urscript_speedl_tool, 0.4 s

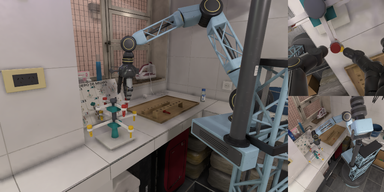R -95 253 921, -4 100 -1, -31 0 95, 32, tips 0 -30 176, 30 101 173, 0 26 177, -30 101 173. Base. Camera 503, 0 27 96, 100 -1 0

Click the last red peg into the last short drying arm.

speedl(in_tool([-0.101, 0.081, -0.060, 0.22, -0.06, -0.67]), a=5)
rq_move(192)
set_thumb([0.000, 0.000, 0.000])
set_index([0.000, 0.032, -0.023])
set_middle([0.000, 0.000, 0.000])
set_ring([0.000, 0.035, -0.026])
set_base([0.000, 0.000, 0.000])
